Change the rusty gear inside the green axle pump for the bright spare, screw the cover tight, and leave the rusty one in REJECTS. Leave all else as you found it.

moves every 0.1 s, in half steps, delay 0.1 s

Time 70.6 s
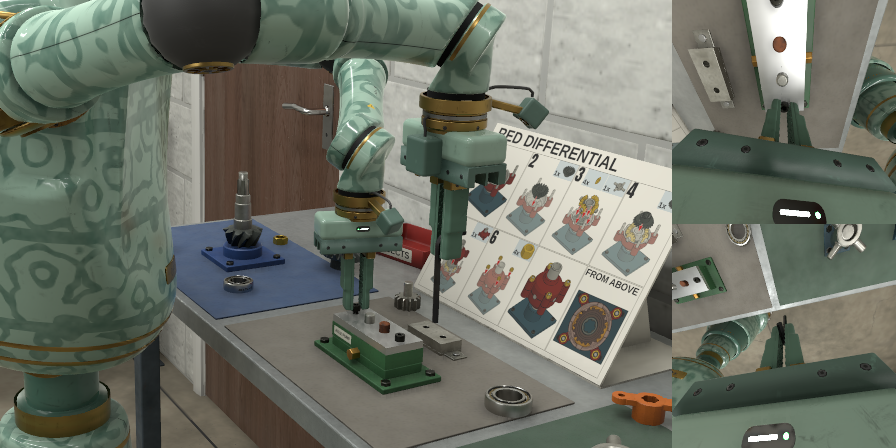C516 R530577489500600500551500414006e475515443 L511621570501600500406501465011e504539637

L498500499499382502500
L497500501499382502500
L497500501500382500500
L498500499502380501500
L498500499500380500500
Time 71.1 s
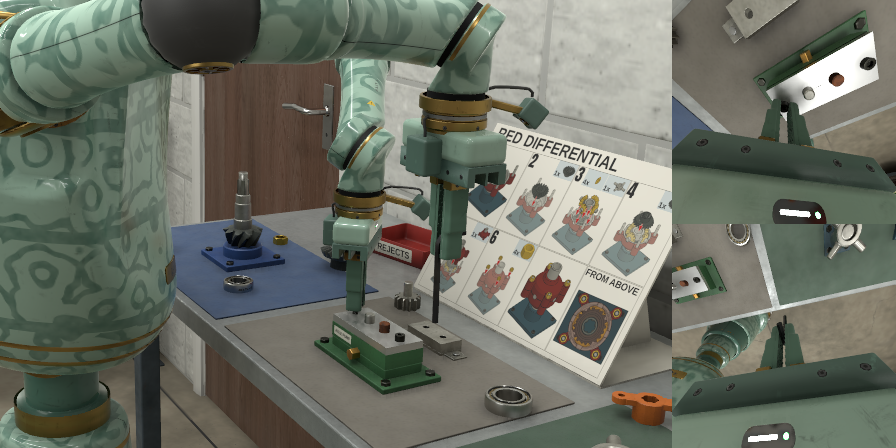C516 R530577489500600500551500414006e475515443 L511621570500600500491500400011e505533634

L497500501500382500500
L497498501500390500500
L497498501499432502500
L497498501500476500500
L497498501500496500500
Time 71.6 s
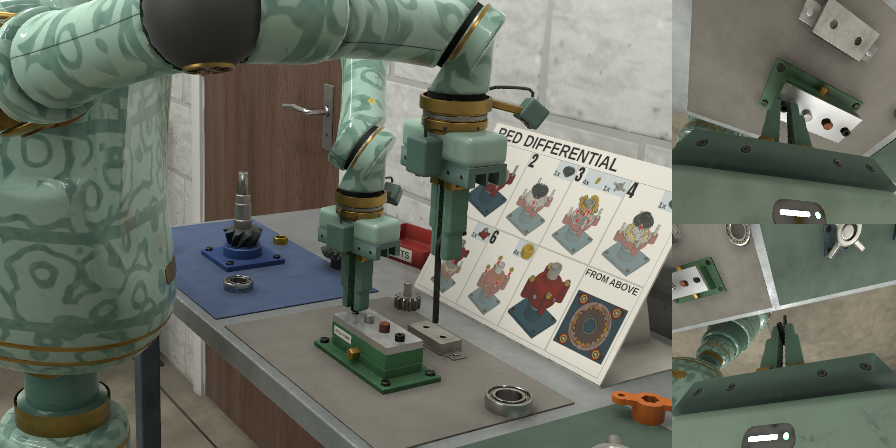C516 R530578489500600500551500414006e475515443 L511621570500600500570500428011e505527631

hold
L497498501500502500508
hold
hold
hold
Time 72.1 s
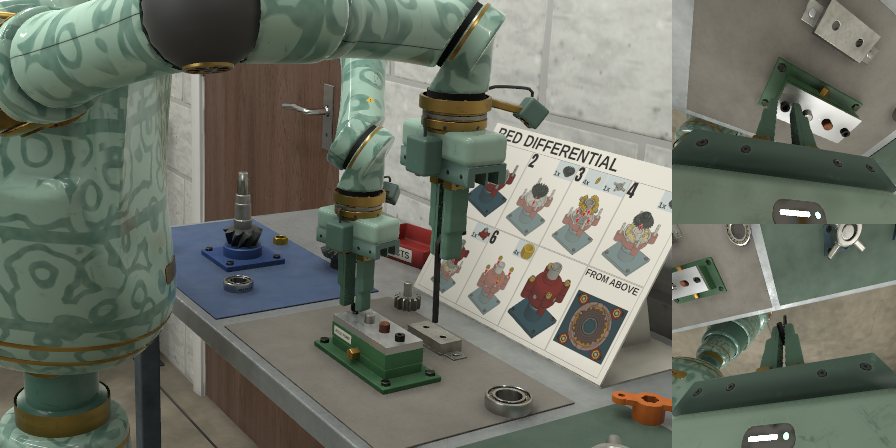C516 R530577489500600500551500414006e475515443 L511621570500600500570500429019e505527631

L500496500
L500484500500502500500
L501472498500510500500
L503474493500542500500
L507482488500576500500
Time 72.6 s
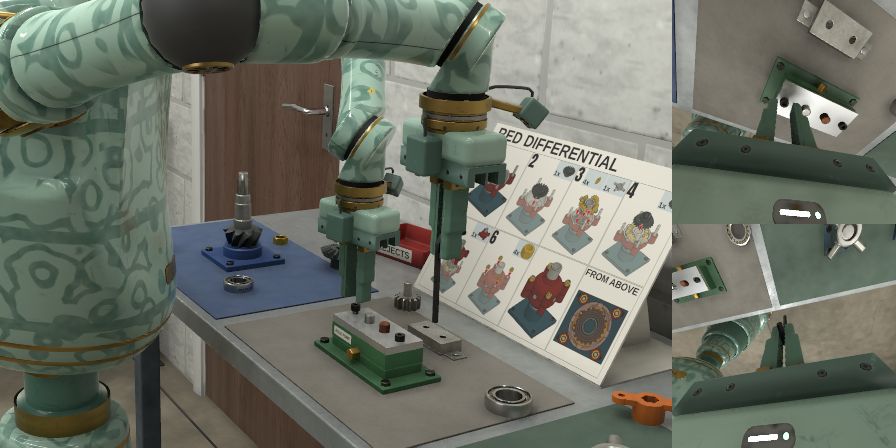C516 R530577489500600500551500414006e475515443 L511617570500600500565500424019e505525631

L510492485500598500500
L510498485500608500500
L508502484500612500500
L509502482500610500500
L509500482500612500500
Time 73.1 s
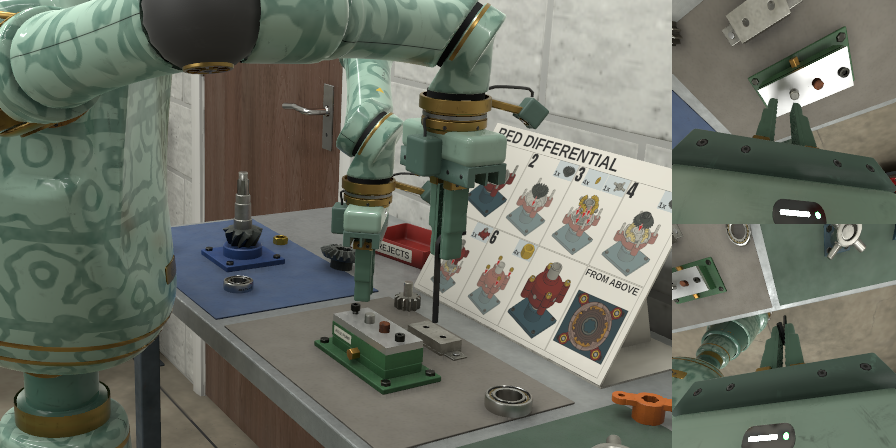C516 R530577489500600500551500414006e475515443 L514616565500600500475500403019e505531631

L509500482498612499500
L509500482498612499500
L509500482501612498500
L509500482501612498500
L509502482498612499500
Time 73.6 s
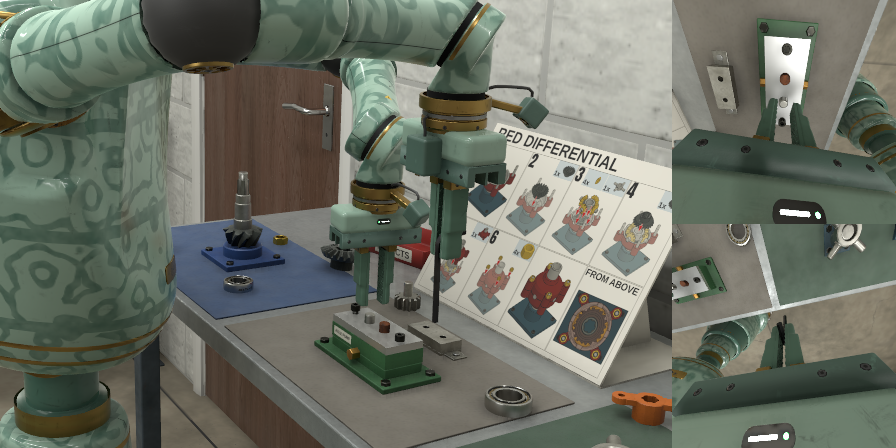C516 R530577489500600500551500414006e475515443 L517616560500600500403500475019e506539629

L511502483498610499500
L510500485500612500500
L509500482501614498500
L509500482499614497500
L509500482498612499500
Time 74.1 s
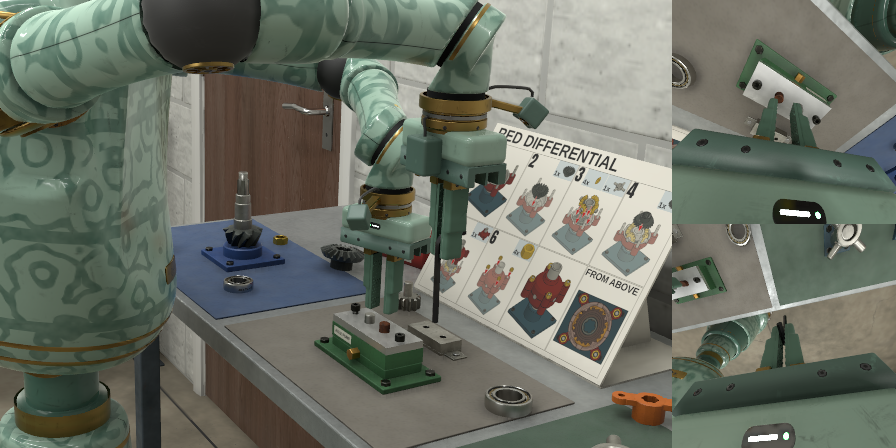C516 R530577489500600500551500414006e475515443 L519617556500600500430500572019e505547625

L508500484500610500500
L511502483501612498500
L511502483499612497500
L509500482498612499500
L508500484498610499500
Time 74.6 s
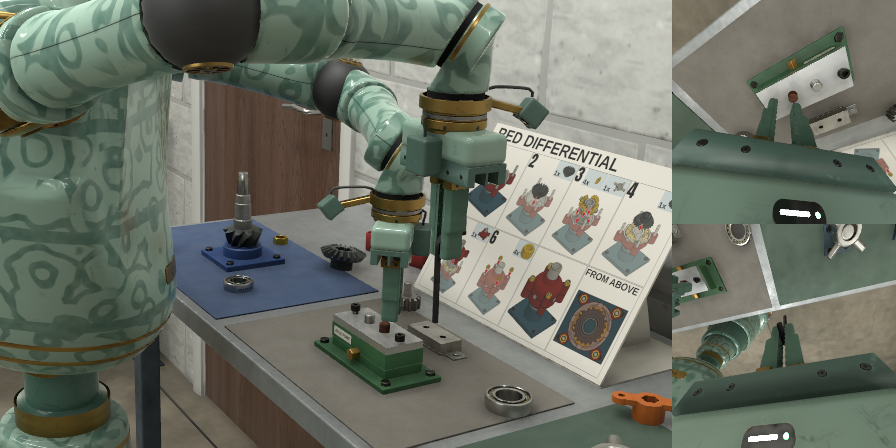C516 R530577489500600500551500414006e475515443 L522617551500600500529500596019e504554621

L508500484498608499500
L508500484501602498500
L507500488501580498500
L504500491498554499500
L501500496498528499500
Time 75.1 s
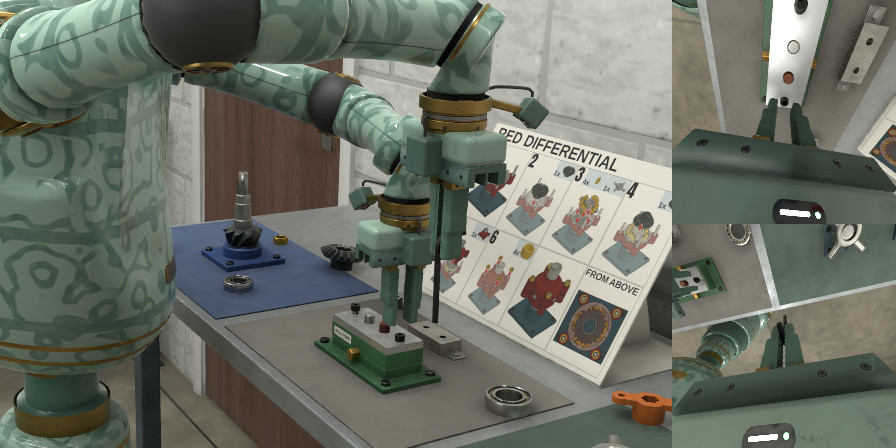C516 R530577489500600500551500414006e475515443 L525617547500600500592500539019e503559615

L500498500
hold
hold
L500504500500510500500
L500510500500524500500
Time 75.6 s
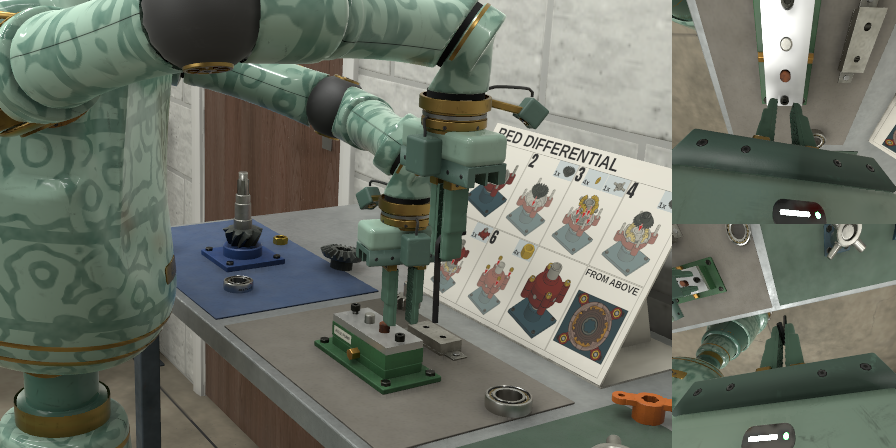C516 R530577489500600500551500414006e475515443 L525617547500600500595500531019e502560615

L497518501500542500500
L497522501500554500500
L500518500501546498500
L500512500501530498500
L500506500500516500500
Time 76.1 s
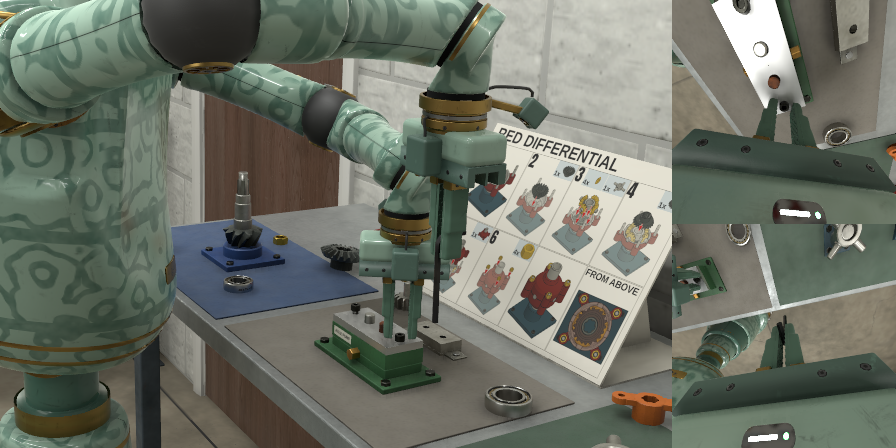C516 R530577489500600500551500414006e475515443 L525622547500600500600500494019e501564615

L498502499500506500489
hold
hold
hold
L499498502500492500500
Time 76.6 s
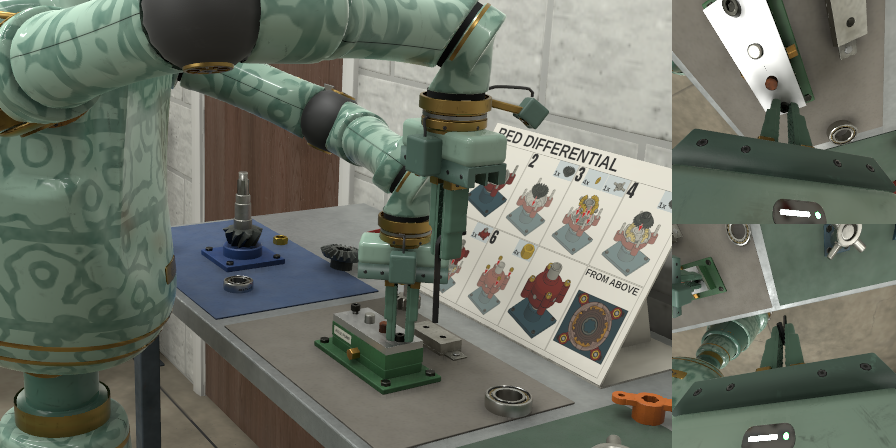C516 R530577489500600500551500414006e475515443 L525623547500600500599500489012e500565614

L497498501500450500500
L497498501500406500500
L497498501499388502500
L497498501499384502500
L497498501500382500500
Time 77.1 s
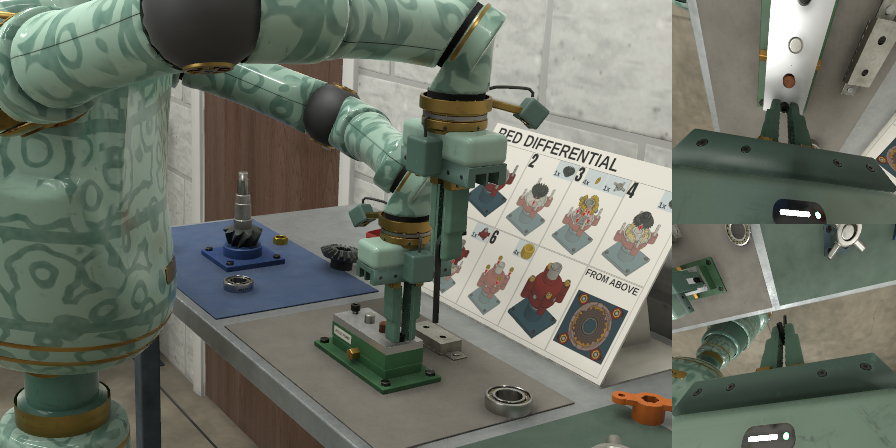C516 R530577489500600500551500414006e475515443 L525623547500600500584500554012e501563615

L497498501502382501500
L497498501501384503500
L497498501500386500500
L497498501500384500500
L497498501499384502500
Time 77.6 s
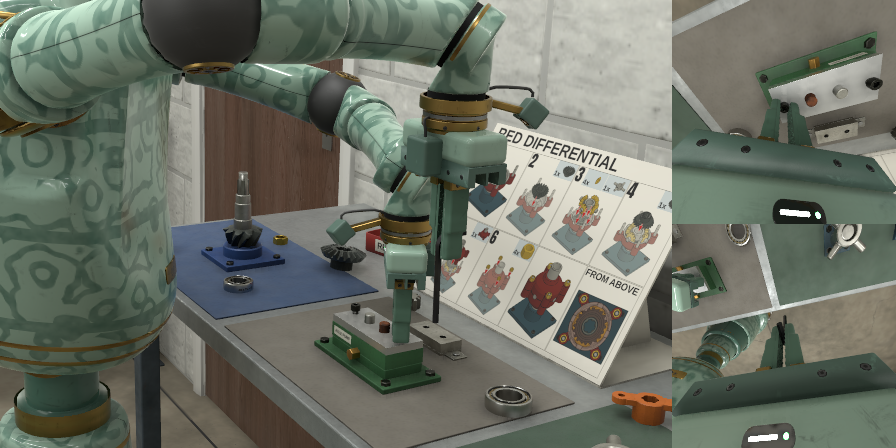C516 R530577489500600500551500414006e475515443 L525623547500600500490500600012e503559615

L497500501501384503500
L496500500502384501500
L496500499502384501500
L496500499499384502500e506474496
L498500499499384502500
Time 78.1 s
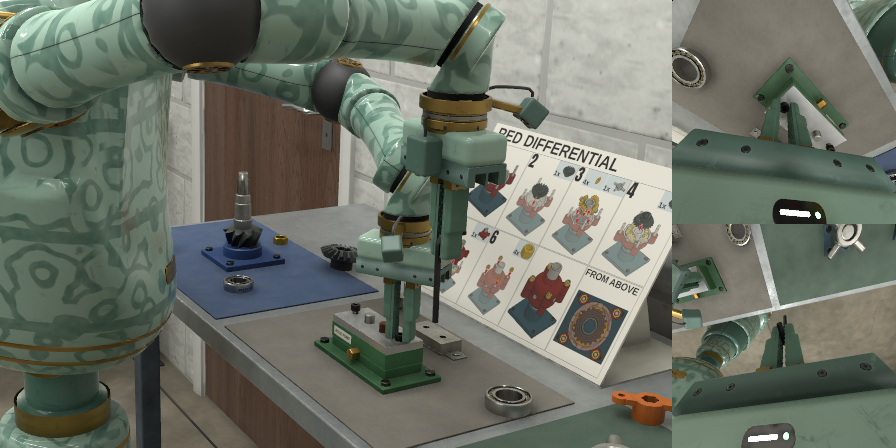C516 R530577489500600500551500414006e475515443 L525623547500600500407500536012e504554614

L498498499499386502500
L498498499500384500500
L498500499500384500500
L498500499500384500500
L497500501499384502500
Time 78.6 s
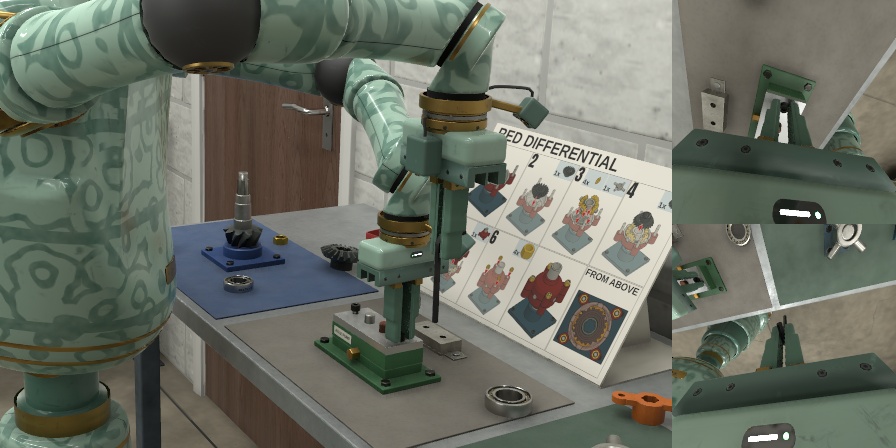C516 R530577489500600500551500414006e475515443 L525622547501600500425500434012e505547613

L497500501499384502500
L497500501502386501500
L497500501502384501500
L497500501500384500500
L497500501500382500500e501468487
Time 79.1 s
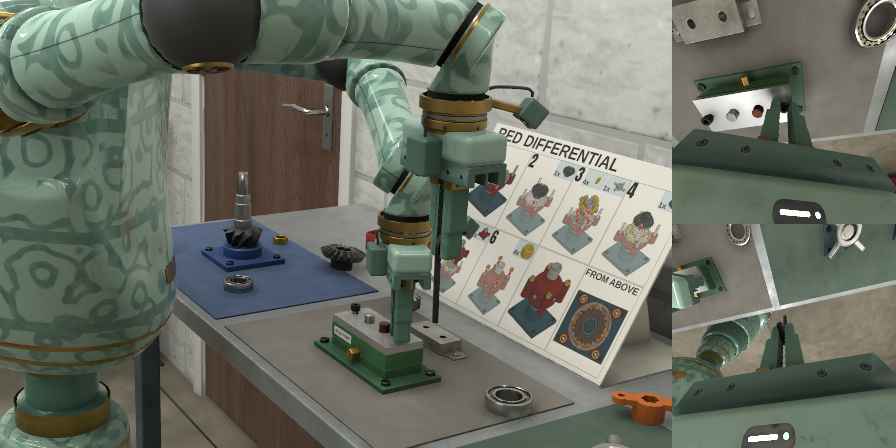C516 R530577489500600500551500414006e475515443 L525622547500600500524500403012e506541611

L497500501500392500500
L497500501500432500500
hold
hold
hold
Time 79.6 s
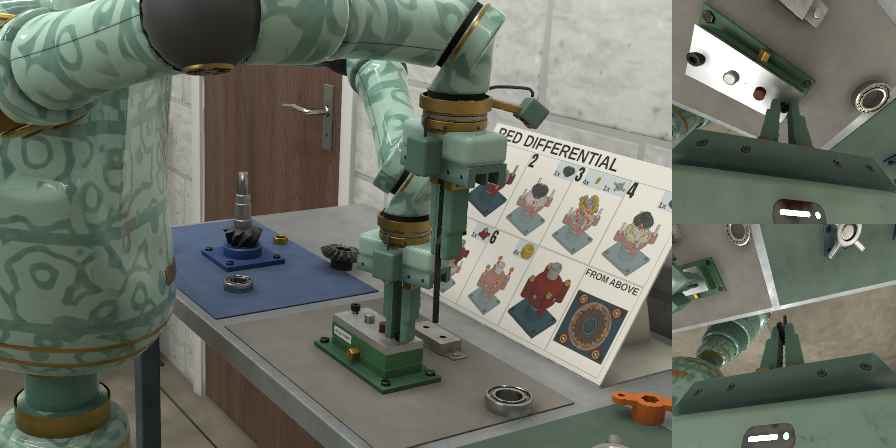C516 R530577489500600500551500414006e475515443 L525622546501600500577499437012e506536609

L499498502500500500500
hold
hold
hold
L499498502500500500500
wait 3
L497500501502552501510
L497500501500602500507
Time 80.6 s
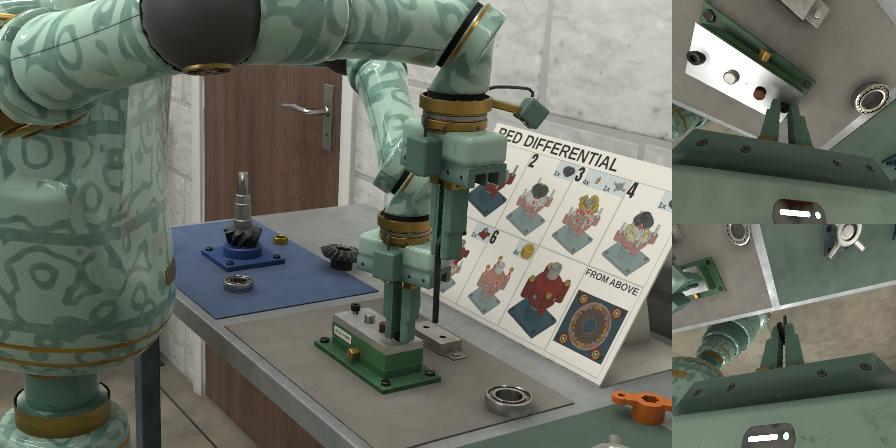C516 R530577489500600500551500414006e475515443 L525622546500600500575500434012e506536609

L499500502500620500500
L499498502500618500500
L500498500500618500500
L500498500500618500500
L500500500500616500500
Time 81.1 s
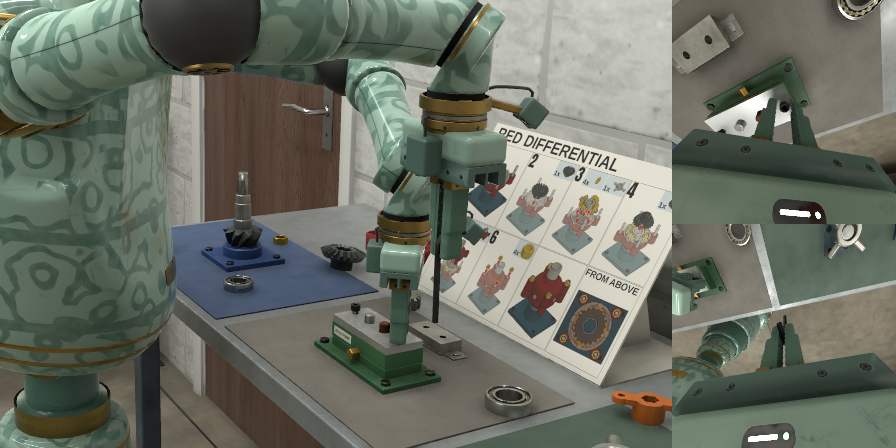C516 R530577489500600500551500414006e475515443 L525622547500600500474500403019e506543612

L500500500498616499500
L500500500498620499500
L498498499501618498500e497516501
L498498499501616498500
L498500499500616500500
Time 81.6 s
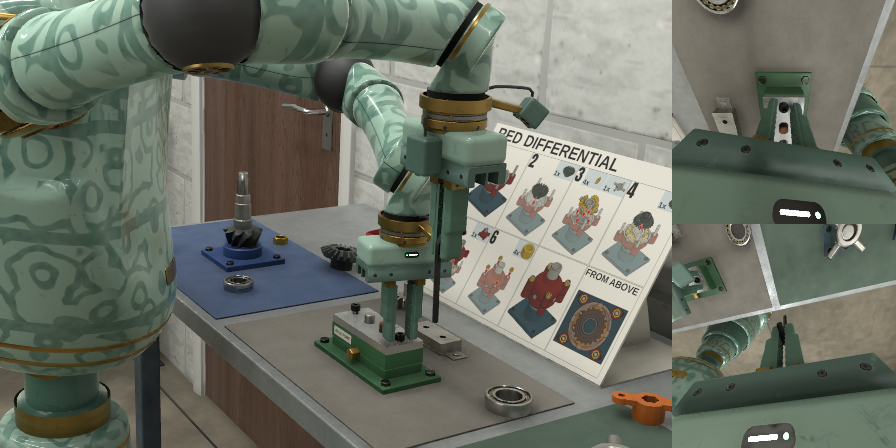C516 R530577489500600500551500414006e475515443 L525622547500600500402500480019e505550614

L499500502500618500500
L499500502498618499500
L500498500498618499500
L498498499501618498500
L498500499501616498500
